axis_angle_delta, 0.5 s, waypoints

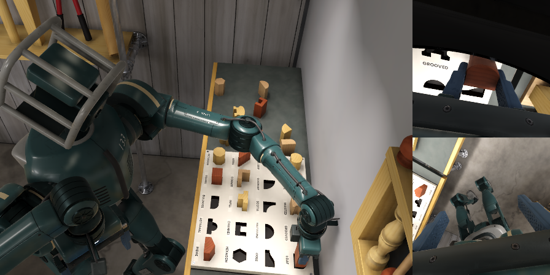R 290 -218 367, 0 0 -100, -35 -94 0, 110. L 615 162 83, 0 0 -100, 42 -91 0, 43. Base. Camera 649 -426 1124, -34 58 -74, 86 51 1

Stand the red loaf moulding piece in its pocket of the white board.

right position: 0.0 0.1 0.0
left position: 0.0 0.0 -1.1; rotation: 0.19 0.46 0.87 0.1; gripper: 3.0
base: 0.0 0.0 0.0
